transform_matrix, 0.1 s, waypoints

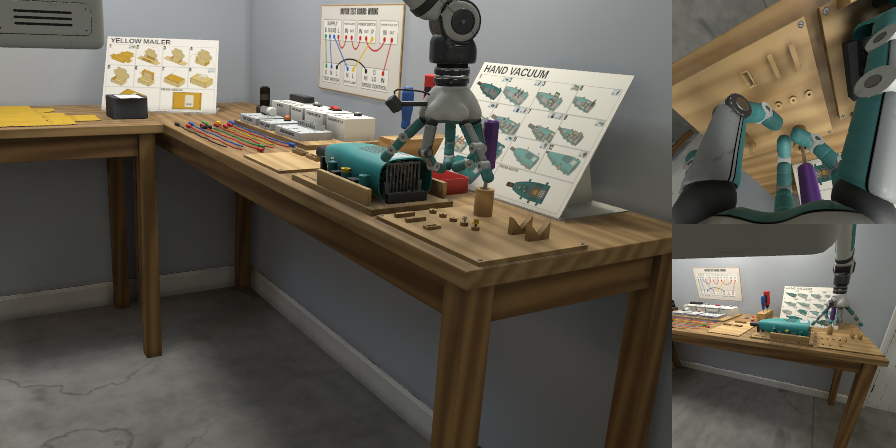R 718 -189 946, 3 -1 -100, 97 24 3, 16, tips 0 -16 133, 113 -37 129, 9 13 133, -9 13 133, -113 -37 129. Base. Camera -25 -1149 1179, 46 84 -27, 88 -47 4
matrix: -0.240 0.970 0.033 0.718 0.971 0.241 -0.007 -0.189 -0.014 0.030 -0.999 0.946; gripper: 0.016; thumb: 0.000 -0.016 0.133; index: 0.113 -0.037 0.129; middle: 0.009 0.013 0.133; ring: -0.009 0.013 0.133; little: -0.113 -0.037 0.129
base: 0.000 0.000 0.000

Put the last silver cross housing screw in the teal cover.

matrix: -0.048 0.999 0.008 0.729 0.999 0.048 -0.005 -0.229 -0.006 0.008 -1.000 0.920; thumb: 0.000 -0.017 0.133; ring: -0.010 0.013 0.133; little: -0.112 -0.037 0.129
